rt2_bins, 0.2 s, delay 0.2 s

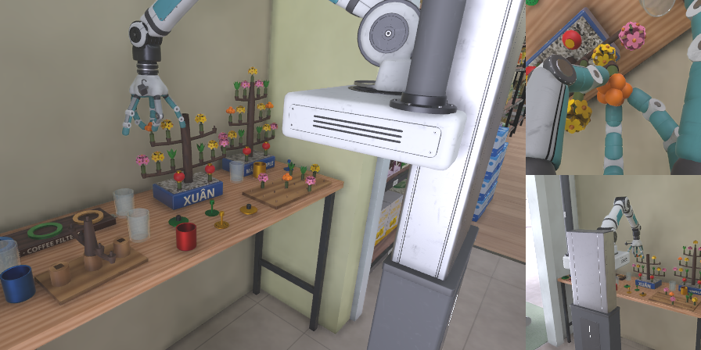R 697 116 264, 1 0 -100, 99 -14 1, 27, tips 0 -20 145, 89 -29 145, 13 18 145, -13 18 145, -89 -29 145. Base. Camera -182 727 500, 56 -75 -34, -79 -61 5

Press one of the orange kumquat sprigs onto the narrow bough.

0 128 127 132 128 128 128 208 128 126 129 128 128 128 130 131 129 126 130 129 128 128 128 128 128 128
